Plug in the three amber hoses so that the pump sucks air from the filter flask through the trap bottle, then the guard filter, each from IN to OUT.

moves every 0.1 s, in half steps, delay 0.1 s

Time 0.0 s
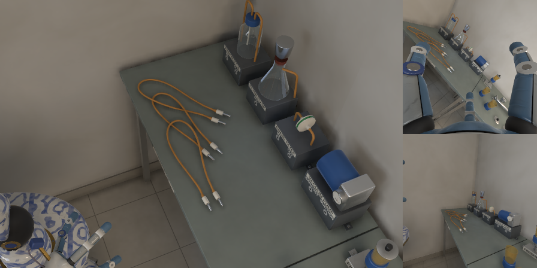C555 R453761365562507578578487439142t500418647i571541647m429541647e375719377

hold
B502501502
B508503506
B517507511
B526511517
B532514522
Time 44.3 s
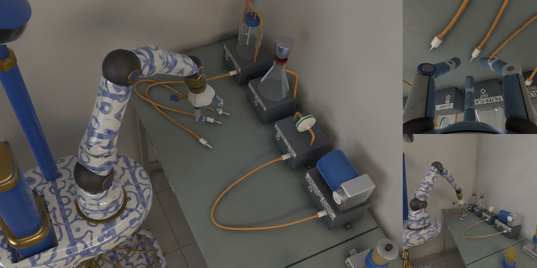C555 R519839513524597504546485588039t500472647i524514647m476513647e460728463

R478534435470540505500
R485526450476530503500
R491516469484518501500
R495508483492510500500
R498502494
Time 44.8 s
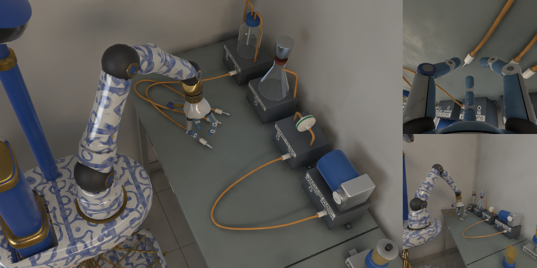C555 R515846499518596478568504573039t500472647i524514647m476513647e458731470

hold
hold
R502508506498498501500t500503500i498499500m502499500
R502520508498496501500t500505498i495497498m506497498
R502528508t500502500i498499500m502500500
R504530505500498500500
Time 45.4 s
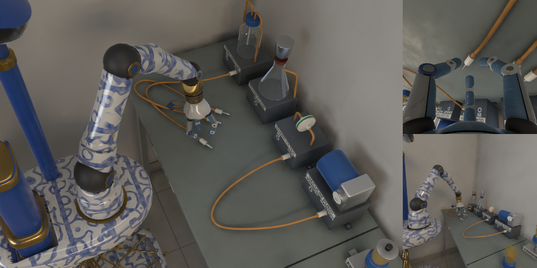C555 R515848499518596477568505574035t500475647i522513646m478512647e459733472

R504530501
R505528496m499500500
R505522494
R503516495
R503512495t500504500i501501502m503498500
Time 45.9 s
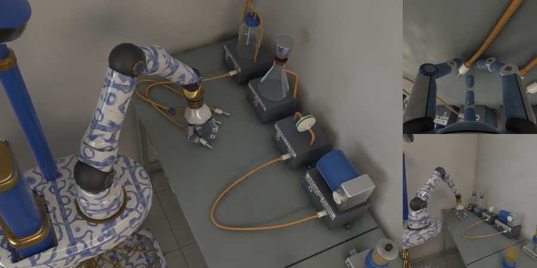C555 R516855500518596478567505574032t500475647i519511645m479512647e462736476

Rt500506500i501500503m505497500
Rt500506500
Rt500506500i502501504m505497500
Rt500506500i502500504m505497500
Rt500501499i501500503m501500500
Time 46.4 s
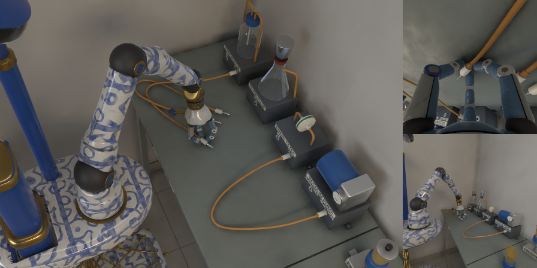C555 R516856499518596478567505574020t500481647i513508644m483510647e462736476

Rt500503499i504501502m503498499
Rt500516493i490493494m517489490
Rt500527485i478486483m530482478
Rt500533479i470482474m535478469
R502504499i474482476m528479472
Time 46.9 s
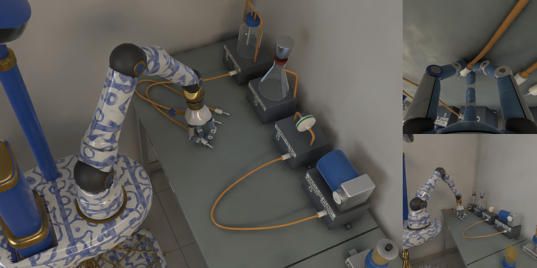C555 R516856499518596477567505574009t500484647i507507642m493509644e462736476

R502498499i475483478m525479475
R502486499501498498500
R499466498506498498500t500529482i477484481m523480478
R499450498512500498500t500523487i483487487m517483485
R501450498514500498500i484487488
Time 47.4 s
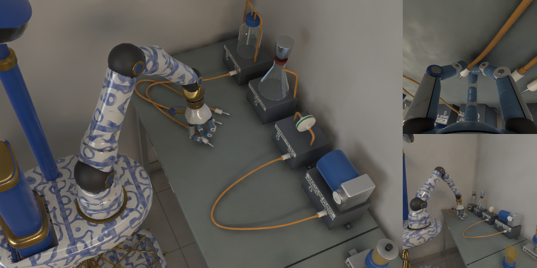C555 R516852499519596479566503575007t500485646i506507642m496509643e461734474

R499460498512498498500
R500478500508498500500i483487487
R500492500
hold
hold
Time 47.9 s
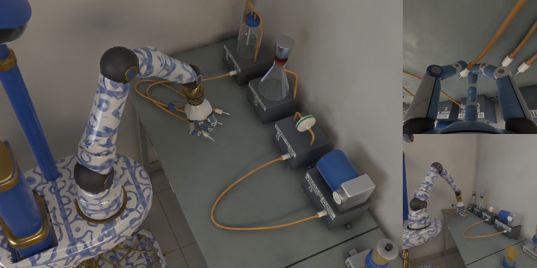C555 R516844499520597488566496575008t500485646i507507642m496509643e458728465

R510496497502492499500
R525490492504482501500
R542482485510468499500
R557476481513456496500
R568478475509448495500
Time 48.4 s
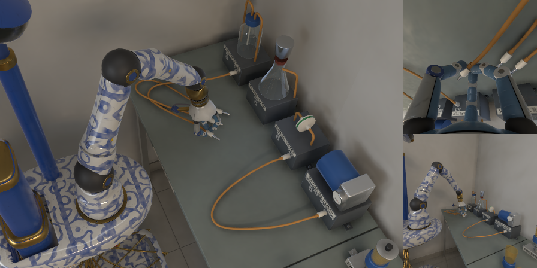C555 R521842498521598495555493583008t500485646i507507642m496509643e460727461

R574484476503442495500t500526485i480485484m520482482
R578492476498440492500t500528482i477484480m523480477
R580498476493440492500t500531480i474482477m525478474
R580502476489440493500
R580506476488442493500
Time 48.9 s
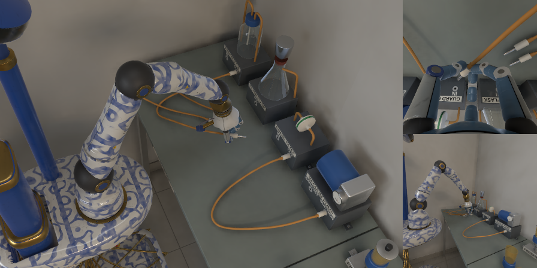C555 R542838492525596509504490599007t500485646i506507642m496509643e471728452

R577510479488446495500
R568516484489454497500
R556522493493470498500
R543524504497484497500t500529482i477483480m523480477
R527518506t500524486i482486486m519482483
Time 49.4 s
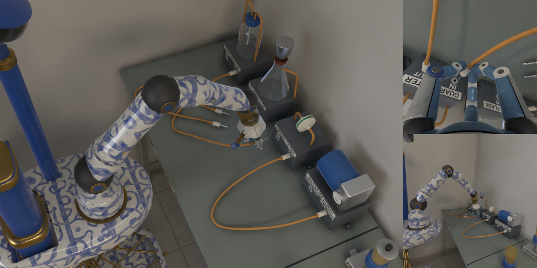C555 R561842487524597510461500592007t500485646i506507642m496509643e486736449

R514512506t500523487i483487487m518483484
R505506503i484487487m517483485
hold
R500500500
hold
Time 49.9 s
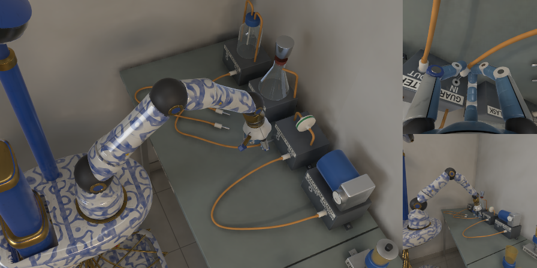C555 R565845488525596510459501591007t500485646i506507642m496509643e490740450

Rt500525485i481486485m520482482
R502498501t500527484i480485483m521481480
R506498505
R511500507498500501500i479485482
R513500509m522481479
R511500509
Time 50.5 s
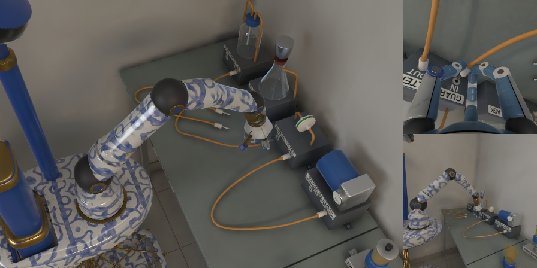C555 R567845489525596510459501591007t500485646i506507642m496509643e490741451

R510498505
R511498503501498498500
R514500504503496495500
R514500504505494490500
R514500504507494483500
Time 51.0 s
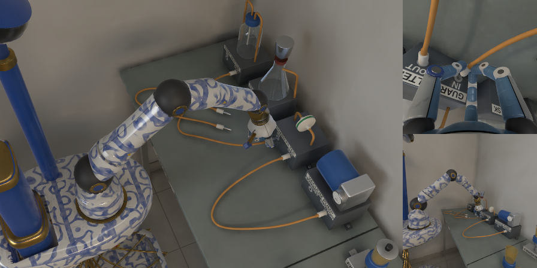C555 R570845491526596511458501591007t500485646i506507642m496509643e492742451

R514498504510496476500t500529482i478483480m523480477
R514498506512498471500t500532479i474482476m526478473
R512498507514500469500t500534476i471480472m529476468
R517500507515500468500t500535474i470479469m530475465
R519498509511498474500
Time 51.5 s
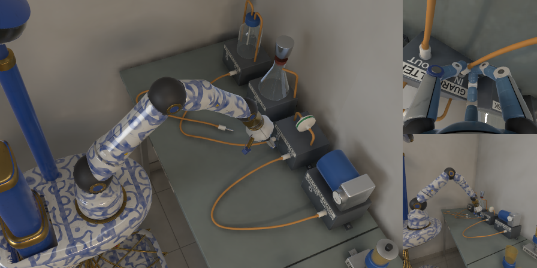C555 R573846492545587520456503590007t500485646i507507642m497509643e488739451

R522498512507498483500m529475466
R527498513505500490500
R529498512
R527500513i467478467m524475468
R529500514m524475469
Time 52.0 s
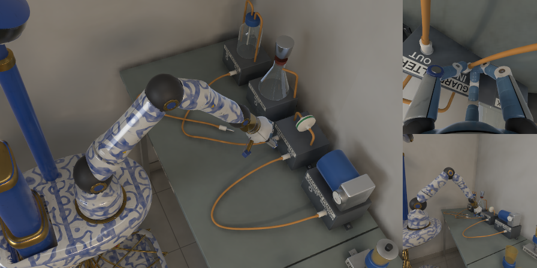C555 R575845493555580524456503590008t500486645i509508643m502510641e488739453

Rt500534476
hold
R516502510
R506502505
R498502501
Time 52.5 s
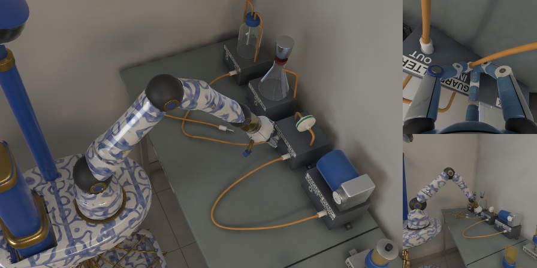C555 R576845493555580524457503590009t500487645i511508643m502510641e487739453

R494502500
R494502500
Rt500533476
R496502499
hold
Rt500533477m525476469
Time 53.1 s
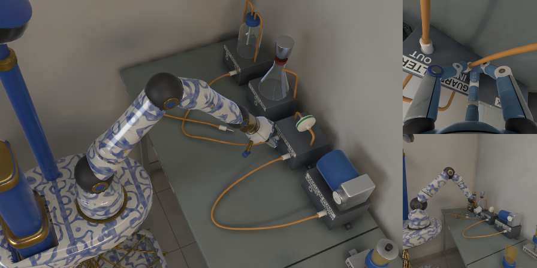C555 R576845493556579525456503590008t500487645i510508644m501510642e486738453

R496502499t500524485i475483479m518481480
R496502501t500503496i495495495m497493496
Rt500488501i511505502m480504504
R498502499t500487501i515507503m478506505
R493496496t500487502i517508504m481506505
R488486493t500494501i509504502
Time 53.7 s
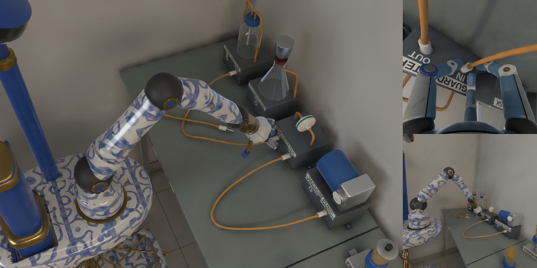C555 R575845493556579525456503590030t500475646i519512645m484513645e486738453

R477474492t500499500i502501500m494500501
R467466495501502504500t500502500i499499500m498500501
R453466512502508512500
R441474533503514522500
R425482556505520532500
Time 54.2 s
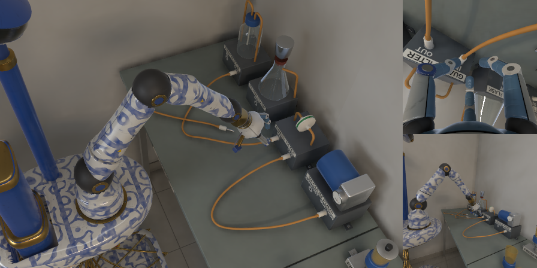C555 R566838494552582524460500591039t500473646i524514646m476514647e479732451

R413488572507526538500
R409494580507528536500
R406496583507530531500
R405498581509532524500
R405498581510532520500
